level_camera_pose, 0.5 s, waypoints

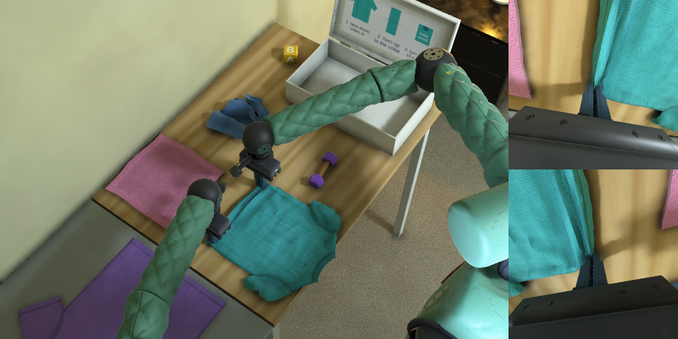R -47 1650 1127, 0 100 0, -80 0 60, 3. L -182 1648 947, 0 100 0, 80 0 -60, 3. Base. Camera 1670, -3 81 58, 100 4 0
R488912532500600500420500560003 L454912487500600500580500440003 B500500500

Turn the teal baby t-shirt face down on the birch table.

R485914534500600500420500560020 L451913489500600500580500440027
